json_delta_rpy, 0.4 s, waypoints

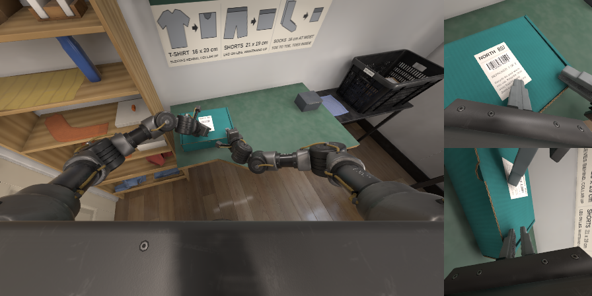R 621 -30 91, 88 25 -40, 38 11 92, 11. L 640 80 89, 54 -36 -76, -56 -83 0, 0. Base. Head 0 57. Camera 119 0 712, 54 0 -84, 0 -100 0

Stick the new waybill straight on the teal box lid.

{"right": {"position": {"x": 0.4, "y": 0.1, "z": -2.8}, "rotation": {"roll": -0.2, "pitch": 0.4, "yaw": -0.6}, "grip": 0.11}, "left": {"position": {"x": 3.4, "y": 0.0, "z": 5.0}, "rotation": {"roll": -0.3, "pitch": 0.2, "yaw": 11.7}, "grip": 0.23}, "base": {"forward": 0.1, "left": 0.0, "turn_left": 0.1}}
